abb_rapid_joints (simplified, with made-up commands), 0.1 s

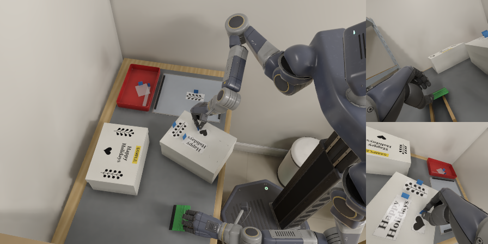R joints 68 85 -112 128 43 -85 125, 376 -267 144, 3 19 -98, 59 -80 -13, 0, tips 15 41 124, 17 52 126, 6 45 65, -10 41 57, -22 42 52. L joints -66 -15 55 99 63 -29 -41, 483 75 82, 40 -45 -80, -77 32 -56, 20, tips 15 -29 125, 21 -64 125, 4 -64 125, -12 -65 122, -27 -67 110. Torso joints 675. Base. Camera 587 380 1209, -12 -53 -84, -98 21 1
T_ROB_R: MoveAbsJ [67.7,85.0,-111.9,128.3,42.9,-85.4,125.3], v10, fine, tool0;
T_ROB_R: g_MoveTo 0.0;
T_ROB_R: Set_thumb [15.0,40.6,124.5];
T_ROB_R: Set_index [16.6,51.6,125.5];
T_ROB_R: Set_middle [6.1,44.7,64.6];
T_ROB_R: Set_ring [-9.9,41.4,57.5];
T_ROB_R: Set_little [-21.8,41.6,52.2];
T_ROB_L: MoveAbsJ [-65.9,-15.2,54.8,99.3,63.5,-29.1,-41.1], v10, fine, tool0;
T_ROB_L: g_MoveTo 20.0;
T_ROB_L: Set_thumb [15.2,-29.1,124.7];
T_ROB_L: Set_index [20.9,-64.1,125.2];
T_ROB_L: Set_middle [4.5,-64.1,125.1];
T_ROB_L: Set_ring [-12.3,-64.8,121.9];
T_ROB_L: Set_little [-27.0,-66.7,109.5];
Set_torso [675.1];
Set_base [0.0,0.0,0.0];

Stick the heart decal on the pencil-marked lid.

T_ROB_R: MoveAbsJ [67.5,85.0,-112.4,128.3,42.7,-85.2,125.7], v20, fine, tool0;
T_ROB_R: Set_thumb [15.9,47.6,121.7];
T_ROB_R: Set_index [17.5,45.7,123.5];
T_ROB_R: Set_middle [6.1,44.8,64.6];
T_ROB_R: Set_ring [-9.9,41.5,57.4];
T_ROB_R: Set_little [-21.4,41.6,52.1];
T_ROB_L: MoveAbsJ [-65.9,-15.1,55.0,99.4,63.3,-29.3,-41.0], v10, fine, tool0;
T_ROB_L: g_MoveTo 19.5;
T_ROB_L: Set_thumb [15.5,-29.5,123.8];
T_ROB_L: Set_index [20.9,-64.2,125.2];
T_ROB_L: Set_middle [4.4,-64.5,125.0];
T_ROB_L: Set_ring [-12.4,-64.7,121.9];
T_ROB_L: Set_little [-27.1,-66.5,109.5];
Set_base [-0.1,-0.2,0.0];
